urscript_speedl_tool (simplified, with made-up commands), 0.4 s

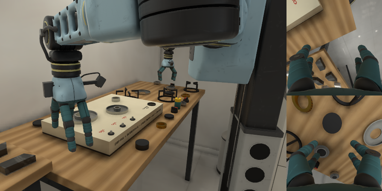R 172 265 1364, -1 100 -1, -98 -1 -20, 78, tips 19 -48 131, 19 47 131, -19 47 131, -19 -47 131. L -165 218 431, 0 100 0, 60 0 -80, 112, tips 19 66 131, 19 -66 131, -19 -66 131, -19 66 131. Base. Camera 361, 1 28 96, 100 -3 0

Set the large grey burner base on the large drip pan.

right: speedl(in_tool([-0.102, -0.097, 0.044, 0.00, 0.02, 0.10]), a=5)
right: rq_move(76)
right: set_thumb([0.000, 0.000, 0.000])
right: set_index([0.000, 0.000, 0.000])
right: set_middle([0.000, 0.000, 0.000])
right: set_ring([0.000, 0.000, 0.000])
left: speedl(in_tool([0.000, -0.001, 0.000, 0.00, 0.00, 0.00]), a=5)
left: rq_move(0)
left: set_thumb([0.000, 0.000, 0.000])
left: set_index([0.000, 0.000, 0.000])
left: set_middle([0.000, 0.000, 0.000])
left: set_ring([0.000, 0.000, 0.000])
set_base([0.000, 0.000, 0.000])
